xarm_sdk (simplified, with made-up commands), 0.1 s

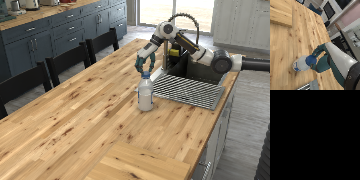R 658 -466 1136, 1 -1 -100, 99 16 1, 31, tips 15 24 124, 24 70 125, 6 69 124, -10 40 66, -22 39 60. Camera 1082 724 1710, -26 -84 -48, -96 30 -1
arm.set_servo_cartesian([658.1, -466.5, 1136.3, 179.4, 0.4, 99.4])
arm.set_gripper_position(271)
arm.move_thumb(15.0, 23.7, 124.2)
arm.move_index(23.8, 69.9, 125.5)
arm.move_middle(6.3, 68.8, 124.1)
arm.move_ring(-9.9, 40.3, 66.4)
arm.move_little(-21.6, 39.3, 59.9)

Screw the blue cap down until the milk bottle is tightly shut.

arm.set_servo_cartesian([655.7, -465.8, 1117.1, 180.1, 0.0, 98.7])
arm.set_gripper_position(278)
arm.move_thumb(15.1, 24.2, 124.7)
arm.move_index(23.9, 69.9, 125.1)
arm.move_middle(6.3, 69.9, 125.4)
arm.move_ring(-10.0, 39.6, 65.9)
arm.move_little(-21.4, 39.3, 60.0)
